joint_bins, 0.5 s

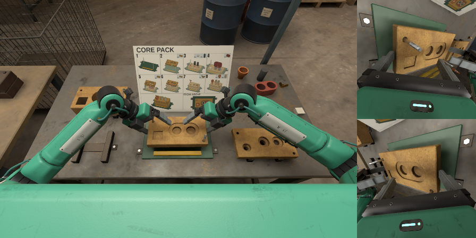R joints 34 42 -51 121 -109 73 59, 451 -77 115, 1 58 -81, 1 -81 -58, 110. L joints 22 34 -36 122 -114 85 55, 448 87 112, 1 -58 -81, 1 -81 58, 110. Torso joints 742. Base. Head 0 57. Camera 125 0 669, 54 0 -84, 0 -100 0

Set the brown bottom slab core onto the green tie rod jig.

117 126 122 115 121 116 114 255 116 126 125 115 120 115 111 255 128 128 128 128 128 128
